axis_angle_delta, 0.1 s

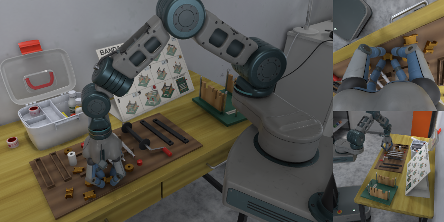R 492 211 26, 0 0 -100, 100 -3 0, 28, tips 0 -24 157, 24 0 157, 0 23 157, -24 0 157. Base. Camera 32 637 624, 44 -73 -52, -86 -52 0

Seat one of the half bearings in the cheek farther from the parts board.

position: 0.0 0.0 0.4; gripper: 1.2; thumb: 0.0 0.3 -0.1; index: -0.4 0.0 -0.2; middle: 0.0 -0.5 -0.2; ring: 0.5 0.0 -0.2
base: 0.0 0.0 0.0
